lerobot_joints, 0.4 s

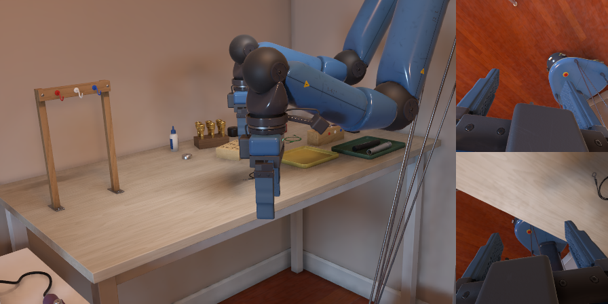R joints -33 24 86 0 -110 33, 496 49 982, 0 0 -100, 0 -100 0, 94. L joints 43 13 102 0 -115 -43, 390 501 982, 0 0 -100, 0 -100 0, 94. Torso joints 786. Base. Camera 296 1308 1300, 19 -94 -27, -98 -18 -5
{"right_j1.pos": -32.5, "right_j2.pos": 24.0, "right_j3.pos": 85.6, "right_j4.pos": 0.0, "right_j5.pos": -109.6, "right_j6.pos": 32.5, "right_grip.pos": 100, "left_j1.pos": 42.6, "left_j2.pos": 13.1, "left_j3.pos": 101.9, "left_j4.pos": 0.0, "left_j5.pos": -115.0, "left_j6.pos": -42.6, "left_grip.pos": 100, "t1.pos": 785.5, "forward.pos": 0.0, "left.pos": 0.0, "turn_left.pos": 0.0}

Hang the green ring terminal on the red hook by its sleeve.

{"right_j1.pos": -25.7, "right_j2.pos": 16.4, "right_j3.pos": 97.1, "right_j4.pos": -0.1, "right_j5.pos": -111.0, "right_j6.pos": 39.5, "right_grip.pos": 50, "left_j1.pos": 41.5, "left_j2.pos": 2.8, "left_j3.pos": 115.0, "left_j4.pos": 0.2, "left_j5.pos": -112.3, "left_j6.pos": -41.4, "left_grip.pos": 100, "t1.pos": 785.5, "forward.pos": 0.0, "left.pos": 0.0, "turn_left.pos": 0.0}
